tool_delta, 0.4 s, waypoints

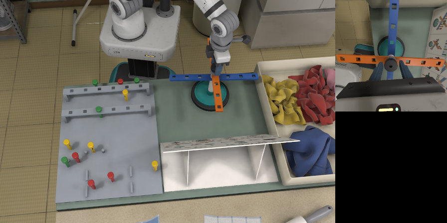R 189 1013 780, 0 100 0, 17 0 -99, 46. Camera 1208, 1 87 50, 100 -1 0

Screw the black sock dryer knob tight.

R500500501500500398500
